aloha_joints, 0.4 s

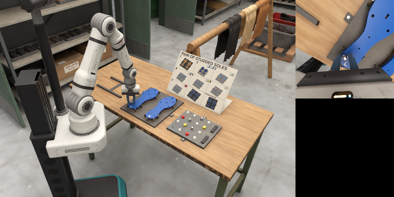R joints -40 26 134 0 19 -41, 343 242 35, 1 1 -100, 99 -15 1, 25. Torso joints 552. Base. Camera 228 -1059 1022, 14 79 -59, 99 -17 0
[-0.707, 0.450, 2.343, 0.000, 0.340, -0.717, 0.23, 0.552, 0.000, 0.000, 0.000]

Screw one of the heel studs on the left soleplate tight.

[-0.707, 0.450, 2.342, -0.002, 0.338, -1.252, 0.00, 0.552, 0.000, 0.000, 0.000]
